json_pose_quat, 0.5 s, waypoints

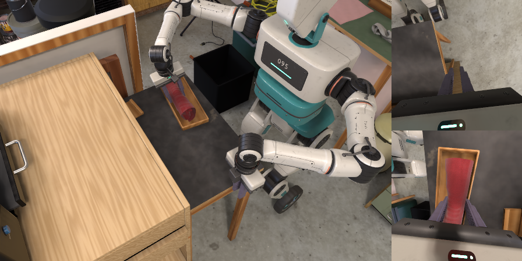R 411 -299 50, -22 4 -98, 95 -22 -22, 50. L 522 220 126, 0 0 -100, 13 99 0, 20. Base. Camera 906 488 1064, -36 -47 -81, -80 60 1
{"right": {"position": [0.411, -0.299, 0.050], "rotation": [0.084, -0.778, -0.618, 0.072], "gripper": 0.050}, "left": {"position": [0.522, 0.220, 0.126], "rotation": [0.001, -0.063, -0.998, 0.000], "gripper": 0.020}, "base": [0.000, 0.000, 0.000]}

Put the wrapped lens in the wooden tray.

{"right": {"position": [0.373, -0.290, 0.033], "rotation": [0.085, -0.778, -0.618, 0.072], "gripper": 0.030}}
